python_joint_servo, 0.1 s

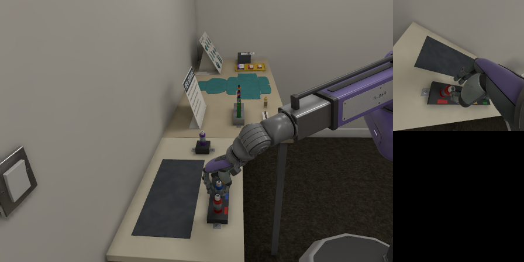R joints -38 80 90 -34 -60 65, 605 332 92, 0 0 -100, 97 -26 0, 26, tips 15 27 122, 23 68 123, 6 68 123, -8 31 76, -18 31 65. Torso joints 697. Base. Camera 423 1030 671, 28 -84 -46, -96 -29 -6
arm.servo_j([-0.661, 1.392, 0.090, -0.585, -1.046, 1.132])
arm.gripper.move(0.026)
arm.move_thumb(0.015, 0.027, 0.122)
arm.move_index(0.023, 0.068, 0.123)
arm.move_middle(0.006, 0.068, 0.123)
arm.move_ring(-0.008, 0.031, 0.076)
arm.move_little(-0.018, 0.031, 0.065)
torso.move(0.697)
base.move(0.000, 0.000, 0.000)

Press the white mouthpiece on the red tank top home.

arm.servo_j([-0.643, 1.398, 0.097, -0.578, -1.041, 1.110])
arm.move_middle(0.007, 0.068, 0.123)
arm.move_ring(-0.008, 0.032, 0.078)
arm.move_little(-0.018, 0.032, 0.071)
